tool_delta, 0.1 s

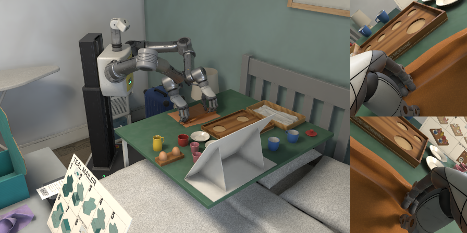R 34 962 1797, 1 100 -1, 59 -1 -80, 10, tips 17 42 132, 25 68 135, 6 67 134, -11 65 131. L 193 962 1903, 1 100 -1, -59 1 81, 25, tips 15 -29 134, 25 -71 136, 6 -70 135, -12 -71 132. Base. Camera 978, -1 47 88, 100 1 0

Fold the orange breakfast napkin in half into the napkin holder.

R500497503501500500490t500509496i499490497m500497499r500499500 L500503503500500500480t502483495i499510497m500504498r500506500 B500500500
